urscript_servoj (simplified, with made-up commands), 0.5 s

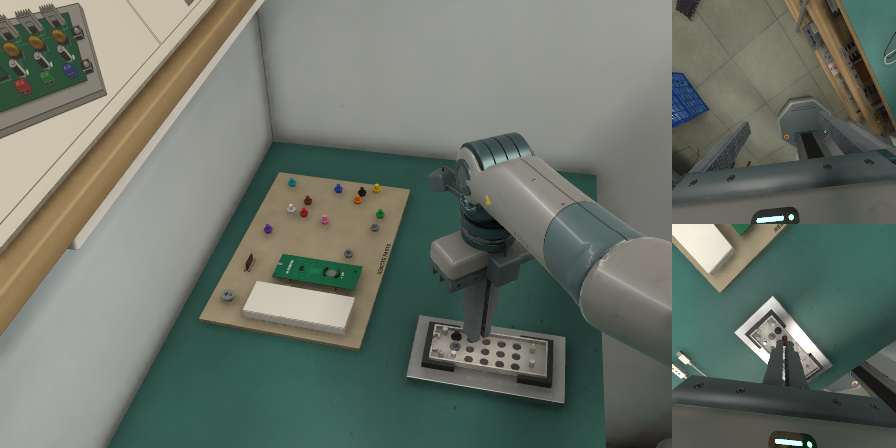R joints 85 -11 108 131 106 79 -10, 345 -484 54, -1 0 -100, -92 39 1, 5. L joints 107 40 -82 132 113 -95 94, 414 157 324, 0 0 -100, 0 -100 0, 128. Torso joints 716. Base. Camera 921 -188 785, -55 -52 -65, -65 76 -5
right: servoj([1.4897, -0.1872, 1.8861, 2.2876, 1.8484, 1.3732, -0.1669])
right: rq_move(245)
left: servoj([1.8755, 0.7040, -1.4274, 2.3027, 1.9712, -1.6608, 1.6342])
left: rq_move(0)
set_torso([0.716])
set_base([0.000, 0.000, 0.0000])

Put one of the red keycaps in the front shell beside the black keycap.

right: servoj([1.4874, -0.1827, 1.8867, 2.2837, 1.8500, 1.3738, -0.1682])
right: rq_move(255)
